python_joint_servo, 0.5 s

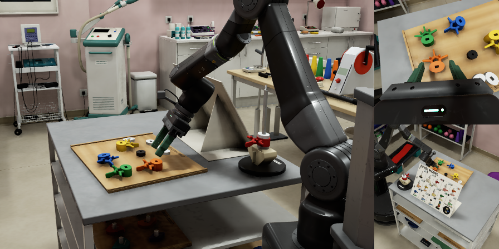R joints -36 39 82 44 49 -89, 470 382 75, -8 58 -81, 99 14 0, 64. Torso joints 460. Base. Camera -787 415 528, 95 -9 -29, -10 -100 0
arm.servo_j([-0.626, 0.688, 1.428, 0.762, 0.853, -1.549])
arm.gripper.move(0.064)
torso.move(0.460)
base.move(0.000, 0.000, 0.000)

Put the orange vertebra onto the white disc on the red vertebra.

arm.servo_j([-0.623, 0.764, 1.432, 0.810, 0.814, -1.645])
